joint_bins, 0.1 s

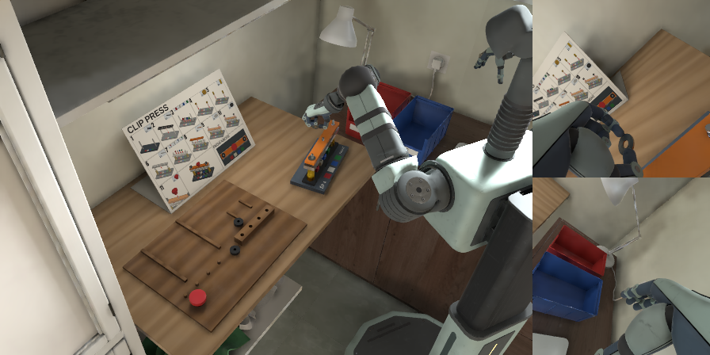R joints 171 67 44 117 79 -12 -45, 427 -346 319, 0 0 -100, 100 0 0, 81, tips 13 -10 103, 18 89 104, 3 90 105, -11 90 102. L joints 121 1 41 78 68 -7 27, 598 158 143, 0 -1 -100, -69 -72 0, 11, tips 14 -23 91, 15 -54 92, 5 -38 54, -8 -35 49. Torso joints 754. Base. Camera -480 796 1091, 67 -29 -69, -40 -92 0

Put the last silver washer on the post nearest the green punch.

128 127 128 129 128 128 129 255 128 128 128 128 128 128 128 128 128 128 128 128 129 129 128 130 128 129 128 0 128 128 128 128 128 128 128 128 128 128 128 128 128 131 123 120
